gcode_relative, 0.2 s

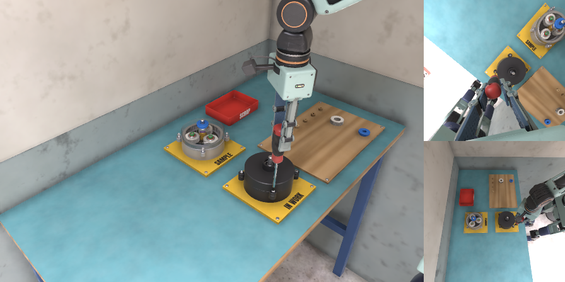R 439 140 1093, 1 1 -100, 84 -55 0, 32. Base. Camera 83 720 1583, 56 -57 -60, -72 -70 -1

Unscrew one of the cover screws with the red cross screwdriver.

G91 G1 X-1.1 Y-1.8 Z0.0 A-0.1 B-0.1 C24.4 S0.2
